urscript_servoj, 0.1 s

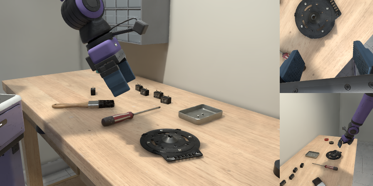R joints -45 23 -26 132 -30 0 52, 722 98 173, 48 1 -88, 3 -100 0, 94. Camera 836 -495 331, -12 95 -29, 99 13 1
servoj([-0.7872, 0.4091, -0.4583, 2.2986, -0.5286, 0.0024, 0.9027])
rq_move(1)

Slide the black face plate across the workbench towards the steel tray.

halt
